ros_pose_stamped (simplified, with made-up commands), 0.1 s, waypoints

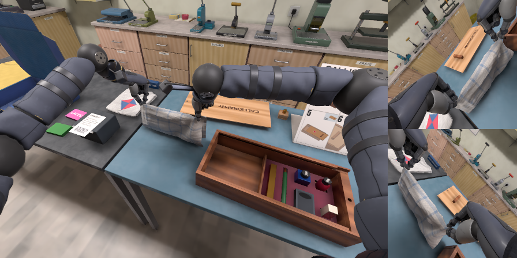R 568 -117 139, 0 0 -100, 98 -18 0, 0, tips 15 38 125, 19 51 126, 6 45 63, -10 43 56, -22 41 51. L 689 76 140, 1 0 -100, -58 81 0, 0, tips 11 -39 125, 18 -48 125, 6 -45 63, -10 -43 56, -22 -41 51. Base. Head -11 45. Camera 130 -16 523, 69 -13 -71, -19 -98 0
right_pose: {position: {x: 0.5678, y: -0.1172, z: 0.1385}, orientation: {x: 0.767, y: 0.641, z: 0.001, w: 0.002}}
right_gripper: {position: 0.0000}
right_thumb: {thumb_x: 0.0152, thumb_y: 0.0381, thumb_z: 0.1246}
right_index: {index_x: 0.0194, index_y: 0.0509, index_z: 0.1257}
right_middle: {middle_x: 0.0063, middle_y: 0.0448, middle_z: 0.0628}
right_ring: {ring_x: -0.0100, ring_y: 0.0430, ring_z: 0.0561}
right_little: {little_x: -0.0216, little_y: 0.0414, little_z: 0.0511}
left_pose: {position: {x: 0.6893, y: 0.0756, z: 0.1397}, orientation: {x: -0.305, y: 0.952, z: 0.000, w: 0.004}}
left_gripper: {position: 0.0000}
left_thumb: {thumb_x: 0.0109, thumb_y: -0.0391, thumb_z: 0.1246}
left_index: {index_x: 0.0183, index_y: -0.0484, index_z: 0.1247}
left_middle: {middle_x: 0.0062, middle_y: -0.0451, middle_z: 0.0625}
left_ring: {ring_x: -0.0100, ring_y: -0.0430, ring_z: 0.0559}
left_little: {little_x: -0.0217, little_y: -0.0414, little_z: 0.0507}
base: {forward: 0.0000, left: 0.0000, turn_left: 0.000}
head: {pan: -0.192, tilt: 0.787}

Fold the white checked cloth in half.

right_pose: {position: {x: 0.5296, y: -0.0930, z: 0.0976}, orientation: {x: 0.763, y: 0.646, z: -0.003, w: 0.000}}
right_thumb: {thumb_x: 0.0166, thumb_y: 0.0516, thumb_z: 0.1201}
right_index: {index_x: 0.0193, index_y: 0.0369, index_z: 0.1200}
right_middle: {middle_x: 0.0063, middle_y: 0.0446, middle_z: 0.0629}
right_ring: {ring_x: -0.0101, ring_y: 0.0432, ring_z: 0.0558}
right_little: {little_x: -0.0212, little_y: 0.0415, little_z: 0.0518}
left_pose: {position: {x: 0.6512, y: 0.1000, z: 0.0990}, orientation: {x: -0.305, y: 0.952, z: 0.001, w: 0.001}}
left_thumb: {thumb_x: 0.0161, thumb_y: -0.0536, thumb_z: 0.1198}
left_index: {index_x: 0.0190, index_y: -0.0367, index_z: 0.1194}
left_middle: {middle_x: 0.0062, middle_y: -0.0444, middle_z: 0.0635}
left_ring: {ring_x: -0.0102, ring_y: -0.0433, ring_z: 0.0558}
left_little: {little_x: -0.0213, little_y: -0.0414, little_z: 0.0507}
head: {pan: -0.190, tilt: 0.788}
